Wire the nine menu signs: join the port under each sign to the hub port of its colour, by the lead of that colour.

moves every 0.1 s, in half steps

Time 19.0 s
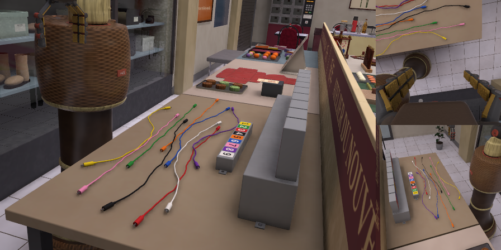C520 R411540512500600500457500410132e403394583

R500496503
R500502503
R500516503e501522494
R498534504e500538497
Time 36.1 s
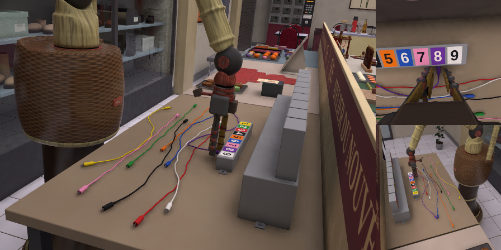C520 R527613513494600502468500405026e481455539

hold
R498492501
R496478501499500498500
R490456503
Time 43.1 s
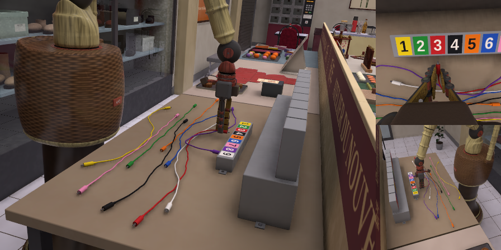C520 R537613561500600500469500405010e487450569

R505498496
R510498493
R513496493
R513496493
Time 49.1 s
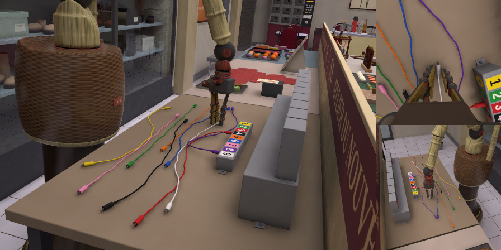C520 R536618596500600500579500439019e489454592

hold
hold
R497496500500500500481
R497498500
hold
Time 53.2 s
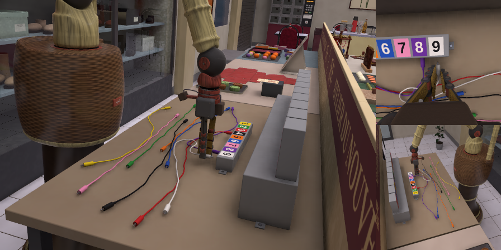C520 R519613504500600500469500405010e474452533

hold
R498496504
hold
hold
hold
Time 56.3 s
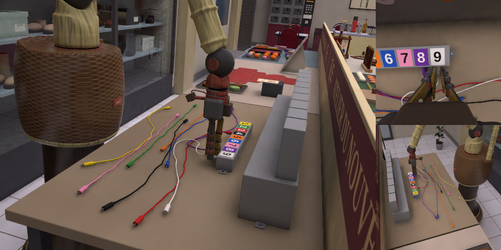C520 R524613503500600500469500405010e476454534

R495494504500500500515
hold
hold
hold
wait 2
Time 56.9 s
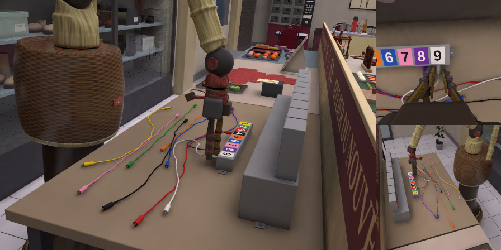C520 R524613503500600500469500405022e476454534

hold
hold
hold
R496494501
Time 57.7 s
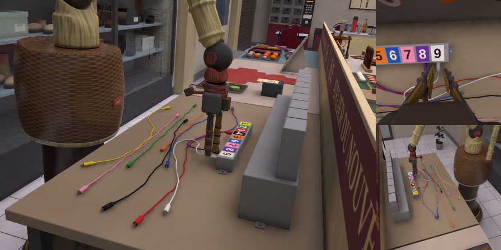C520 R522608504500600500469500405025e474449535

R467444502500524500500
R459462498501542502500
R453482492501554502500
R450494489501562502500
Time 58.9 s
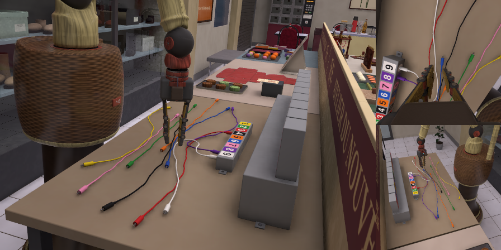C520 R494601499500600500400500497025e458438530

R482542498500522500500
R493536500
R497520502498502501500
hold
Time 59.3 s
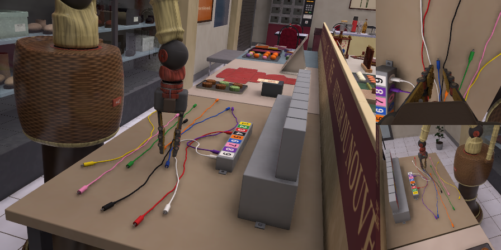C520 R492609498500600500400500507025e460444527

hold
hold
R498498501
hold
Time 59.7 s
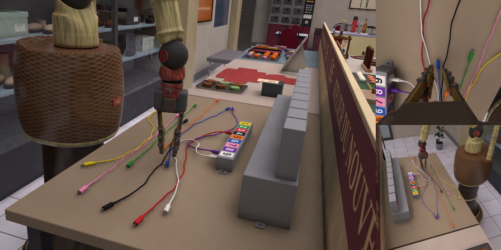C520 R491609498500600500400500507026e460444527

hold
R498502501500500500493
R498512501
R497526500
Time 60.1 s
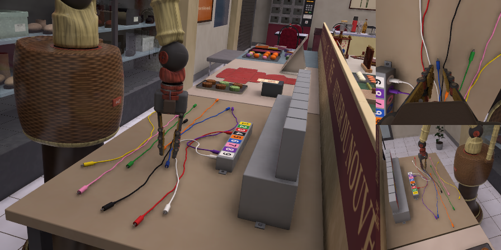C520 R491611498500600500400500507025e461445527

R499536498
R497532500
R498518501499500498481
R498506501
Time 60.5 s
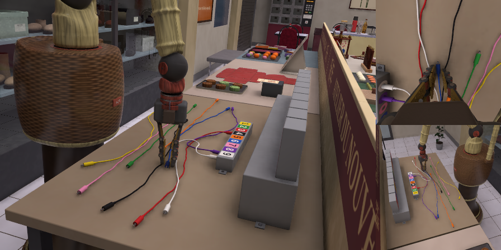C520 R491617497499600500400499507016e462450524

hold
hold
R499500506
R500492507500498500500
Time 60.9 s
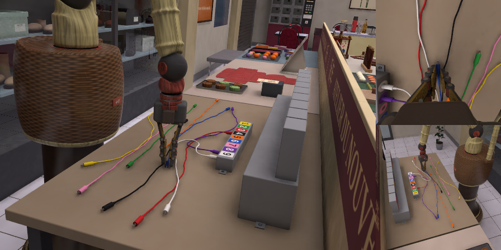C520 R491617497500600500400500507011e463451524

R504474509500492500500
R509452516500486500500
R518430524500478500500
R527422535500468500500
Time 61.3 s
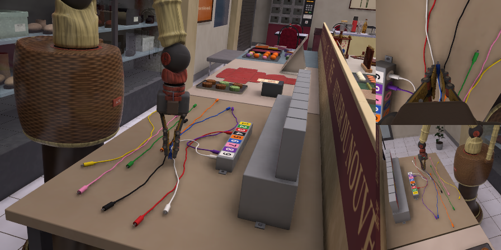C520 R494609500500600500400500497011e461444529

R541440547500454500500
R551468557503442500500
R556488561503436500500
R557494562502436499500
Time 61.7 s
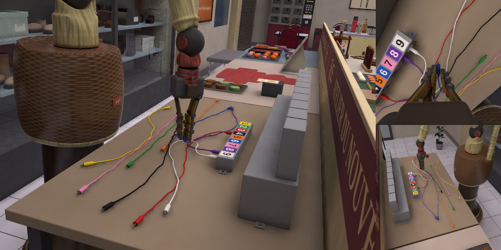C520 R504601511500600500409500459011e464438538

R556496564500436500500
R554496565499436498500
R554496562500436497500
R555500559502438499500
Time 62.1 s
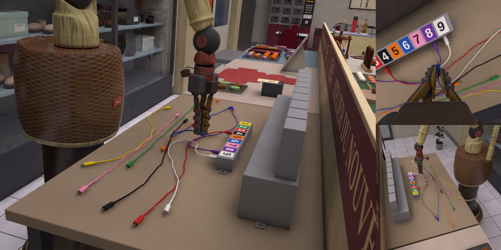C520 R516601524500600499438499422011e471439547

R552514551502444499500
R546534541502454499500
R534544523502472499500
R520546508502488499500
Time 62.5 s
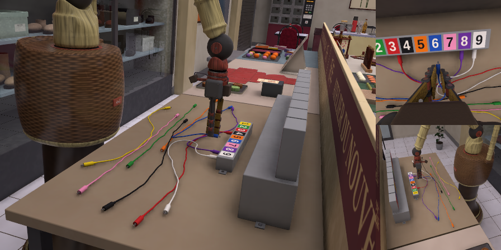C520 R526607533499600500467500406011e479446552

R509530499500496497500
R500514497
hold
hold
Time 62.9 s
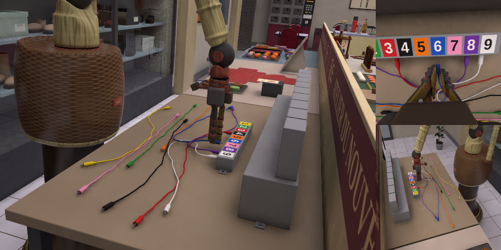C520 R528612533500600500469500405011e481450551

hold
hold
hold
hold
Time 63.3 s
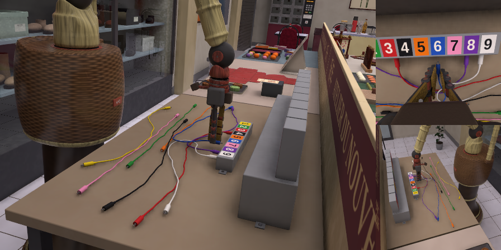C520 R528612533500600500469500405011e481450551

R498498497
hold
hold
hold
R502496499
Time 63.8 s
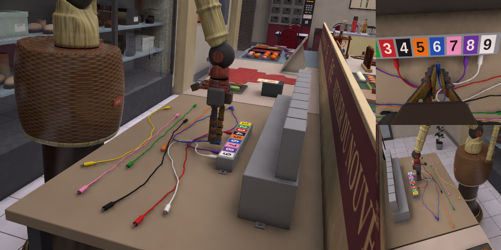C520 R528612533500600500469500405011e481450551

R508496497
R512496496
R512498496
R511496495
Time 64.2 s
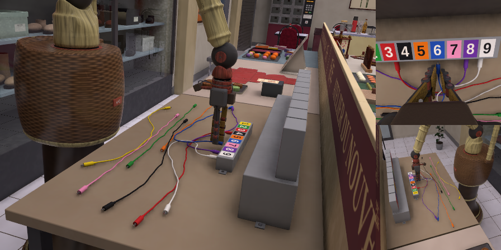C520 R530612532500600500469500405011e482451551

R511496495
R513496493
R515496494
R521492492
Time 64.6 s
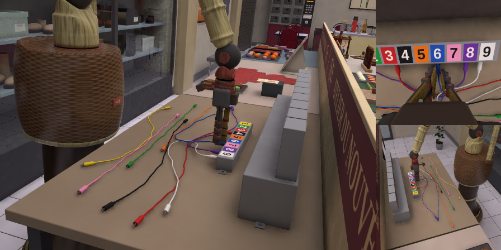C520 R532612531499600501469500405011e483452550

R527490490
R533490488
R538488488
R538488488497500492500
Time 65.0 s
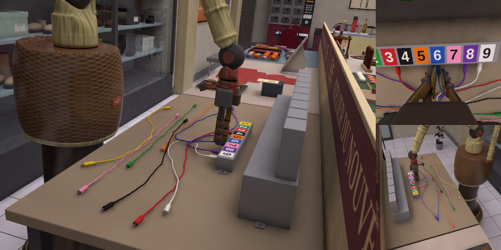C520 R533612531496600501469500405011e484454550

R532488489
R517492493
R506494498
R497496500
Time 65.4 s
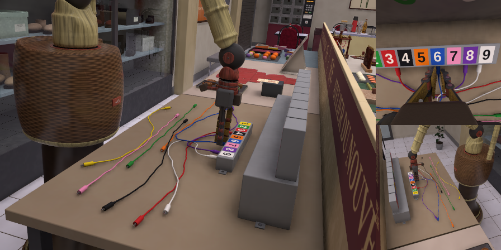C520 R534612531498600501469500405011e484454550

R492496503
hold
R492494503
hold
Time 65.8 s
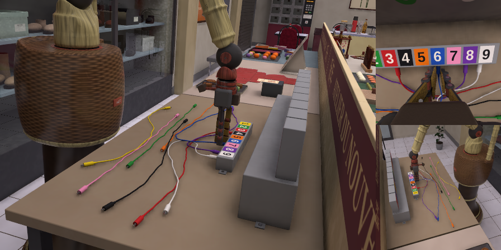C520 R533612531500600500469500405011e483452551

hold
R496496501
hold
hold
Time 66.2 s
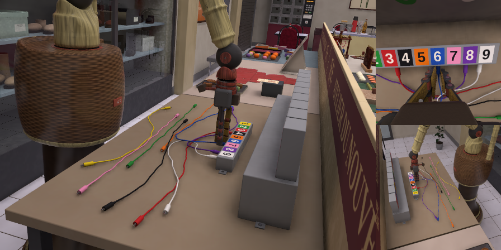C520 R533612531500600500469500405011e483452551

R496496501500500500500
R496496501500500500515
hold
hold
hold
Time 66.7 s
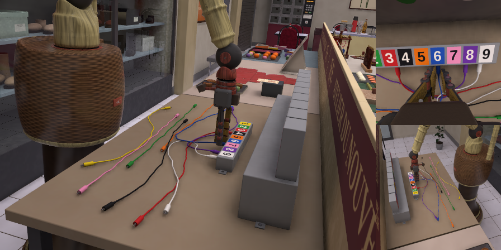C520 R533612531500600500469500405015e483452551

hold
hold
hold
hold
R497494500
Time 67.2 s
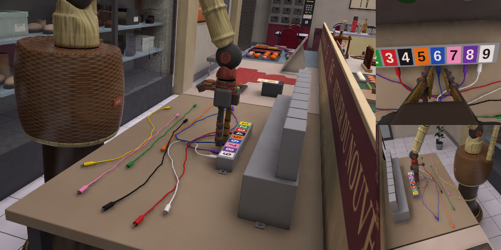C520 R533612531500600500469500405026e483452551

R494488502
R490476503
R485456503
R478442504500506500500
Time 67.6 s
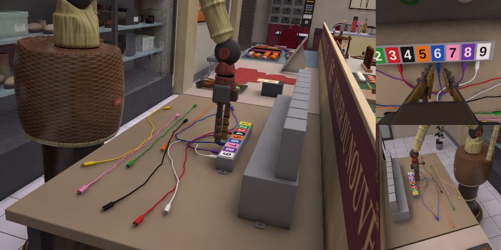C520 R532608532500600500469500405026e480448552

R464442501500522500500
R446458497501540502500
R435478492501554502500
R431492490501564502500
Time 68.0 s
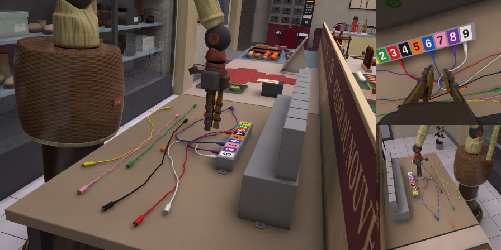C520 R522599531500600500445500416026e473439552

R429498490500570500500
R427498491500570500500
R424498491501570502500
R426498489501570502500
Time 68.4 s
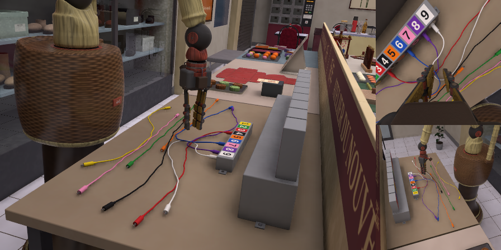C520 R507599529500600500411500454026e466435549

R426498489500570500500
R428502493500568500500
R433508492500564500500
R444520494501554502500
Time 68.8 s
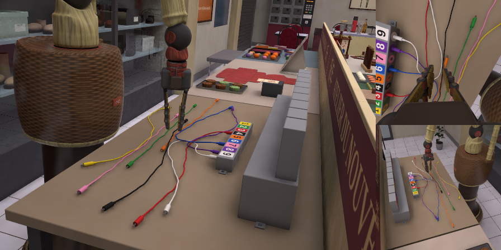C520 R492600527501600500400501503026e460432546

R463540497501536502500
R482546498498518501500
R493534500498506501500
R497512500
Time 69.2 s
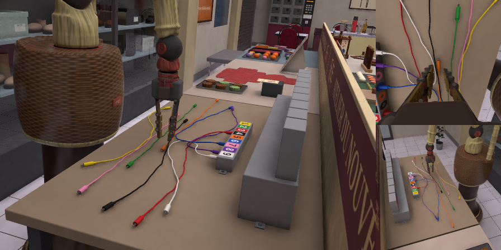C520 R487609527500600500402500521026e462439542

R496502501
hold
hold
hold
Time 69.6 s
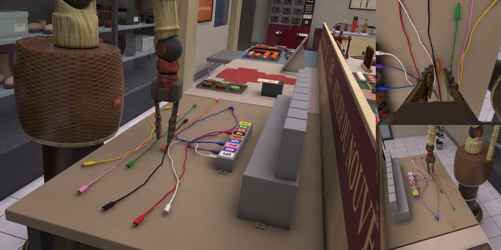C520 R487609527500600500402500521026e462439542

R498504501500500500490
R497510500500498500500
R494522499
R496532498
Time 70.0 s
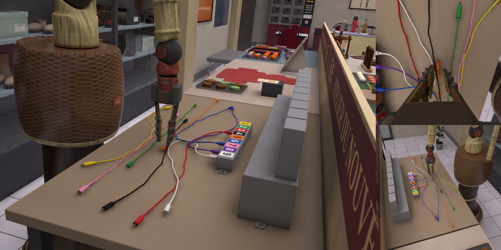C520 R486612526500600500402500520020e464441541

R497528500
R497516500
R497506500
R498504501
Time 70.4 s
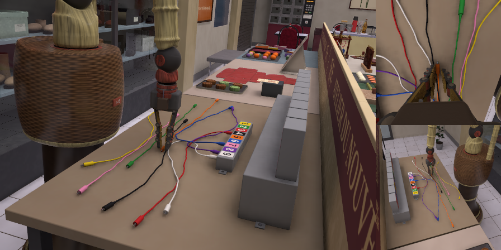C520 R486617526500600500402500520016e466446539

hold
R498500501
R498500501500500500484
hold
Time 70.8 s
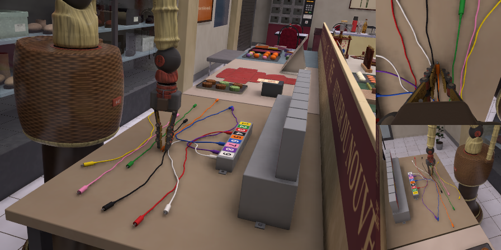C520 R486617526500600500402500520015e466446539

R498502501
hold
hold
hold
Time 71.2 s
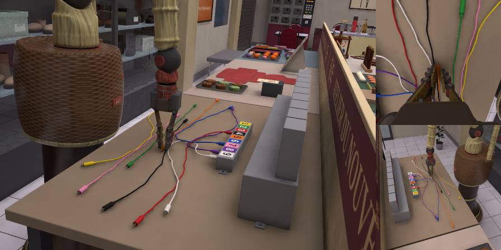C520 R486617526500600500402500520011e466446539

hold
hold
hold
hold
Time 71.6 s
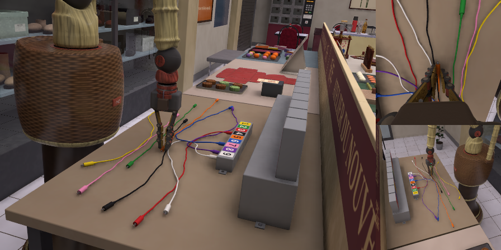C520 R487617526500600500402500520011e466446539

R497498502500498500500
R500490503500496500500
R504470505500490500500
R513448508500484500500
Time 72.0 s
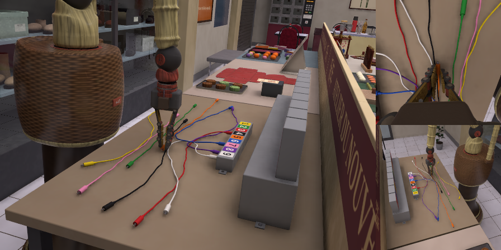C520 R487615526500600500401500516010e465444540

R527430513500472500500
R538424519500460500500
R552444521501448502500
R562472524501438502500
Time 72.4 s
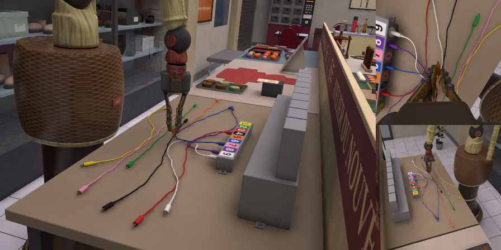C520 R495601530500600500401500488010e463434548

R567492528500434500500
R567498528502434499500
R564498528502434499500
R564496528502432499500
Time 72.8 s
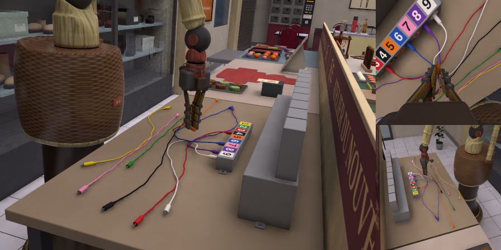C520 R510601536499600500418499443010e469436553

R564496528500432497500
R563500526500434497500
R562512522499440498500
R557528518500450500500
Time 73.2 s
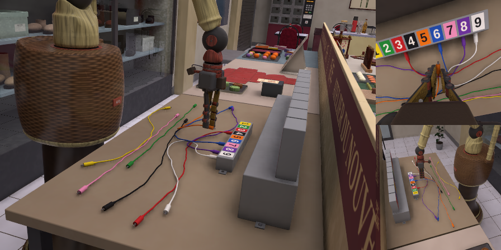C520 R524602541500600500454500411010e476441558

R541542510502468499500
R526546501500484497500
R512534496500494497500
R503516498
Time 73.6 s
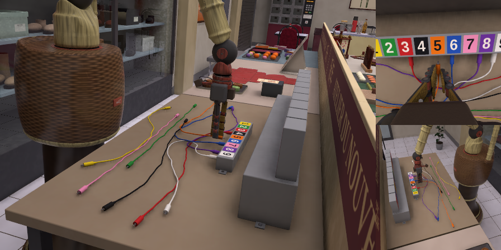C520 R531612542499600500469500405010e482450557

hold
hold
hold
hold
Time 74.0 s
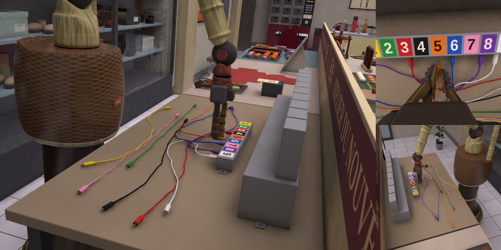C520 R531612542500600500469500405010e483450557

R502498496
R508498494
R511498495
R511496495
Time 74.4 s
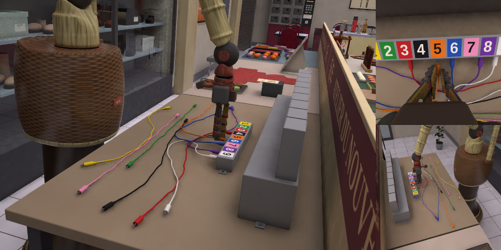C520 R533612542500600500469500405010e483451557

R511496495
R511496495
R513496493
R514494492
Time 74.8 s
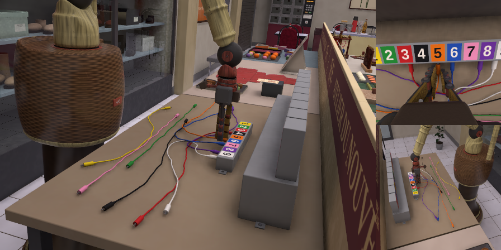C520 R535612541499600500469500405010e484452557

R520492490
R526492489
R533490488
R538490488
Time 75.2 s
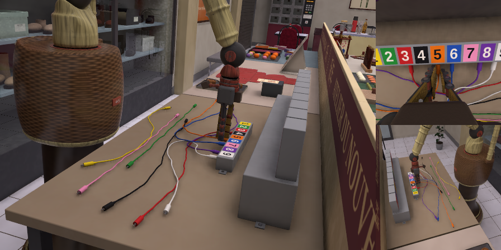C520 R536612540497600501469500405010e486454556

R537490486
R531490488
R517492493
R506496498
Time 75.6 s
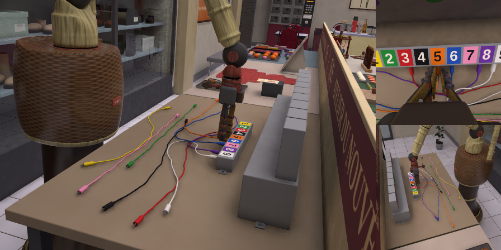C520 R537612540497600501469500405010e486454556

R497496500
R491498501
R491496501
hold
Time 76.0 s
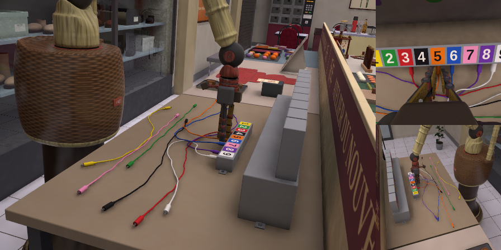C520 R536612540500600500469500405010e484452556

hold
R491496501500500500515
hold
hold
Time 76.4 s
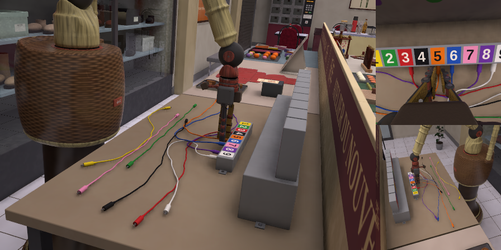C520 R536612540500600500469500405010e484452557

hold
hold
hold
hold
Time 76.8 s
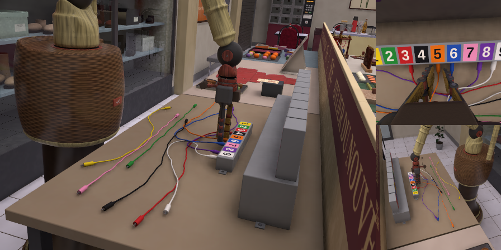C520 R535612541500600500469500405026e484452557

hold
R499496498
R497490500
R493476500
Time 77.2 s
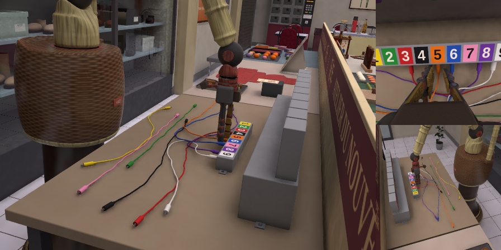C520 R536612540500600500469500405025e484452557

R487458502
R483444510500494500500
R474440521500482500500
R470454537500468500500
